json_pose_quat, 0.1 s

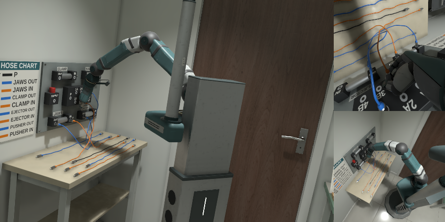R 655 332 238, 79 -12 -60, -46 53 -71, 0, tips 17 34 106, 18 57 108, 6 37 72. Base. Camera -1212 880 602, 85 -50 -18, -48 -86 15
{"arm": {"position": [0.655, 0.332, 0.238], "rotation": [0.361, -0.408, 0.797, -0.261], "gripper": 0.000, "thumb": [0.017, 0.034, 0.106], "index": [0.018, 0.057, 0.108], "middle": [0.006, 0.037, 0.072]}, "base": [0.000, 0.000, 0.000]}

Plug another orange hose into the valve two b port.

{"arm": {"position": [0.656, 0.334, 0.238], "thumb": [0.019, 0.048, 0.098], "index": [0.021, 0.043, 0.099]}}
